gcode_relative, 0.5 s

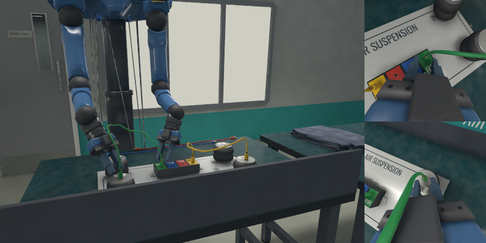R 680 -75 128, 54 39 -75, 58 -81 0, 28. L 537 128 86, 51 -42 -75, -63 -78 0, 35. Base. Camera 1538 -99 499, -93 29 -24, 30 95 -1

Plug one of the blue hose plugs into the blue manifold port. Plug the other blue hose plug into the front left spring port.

T1 G91 G1 X-60.1 Y-41.1 Z66.9 A-7.8 B4.2 C3.9 S38.0
T2 G91 G1 X-49.1 Y34.8 Z59.5 A8.0 B3.8 C-3.9 S38.0
M100 (base) -0.4 -0.1 0.0
